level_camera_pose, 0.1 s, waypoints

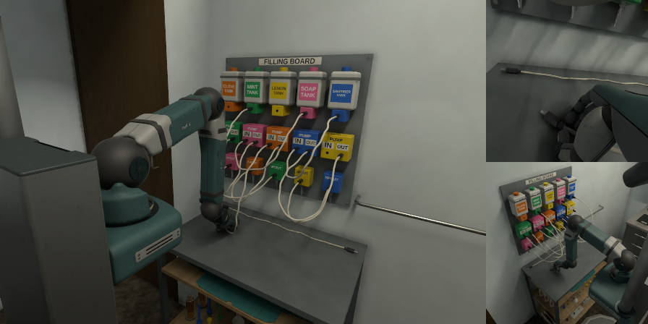R -56 589 991, -26 87 43, 87 1 50, 6, tips 18 32 107, 18 62 108, 6 43 74. Base. Camera 591, 1 28 96, 100 -3 0
R486647498474587543587501550006t500500500i500500500m500500500 B500500500

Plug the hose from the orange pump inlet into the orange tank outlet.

R486649498475587543587501549006i500501500
